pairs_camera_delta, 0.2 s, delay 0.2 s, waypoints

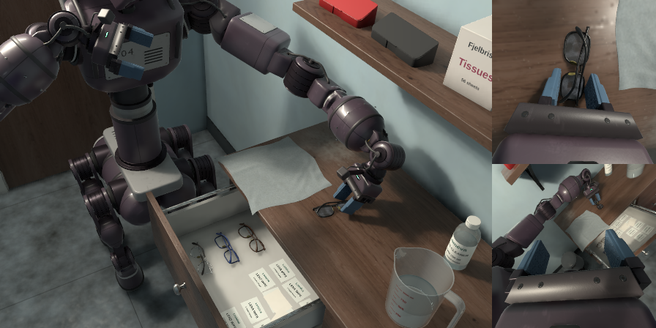R -239 -250 1130, 92 28 27, -10 84 -53, 94. L 266 103 1318, -53 71 47, -25 -65 72, 42. Camera 1826, 1 -74 -67

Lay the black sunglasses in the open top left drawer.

R: position x=+0 y=+0 z=+0 | L: position x=+0 y=+1 z=+0 rotation rx=+0.3 ry=-0.1 rz=+0.1 grip=-3
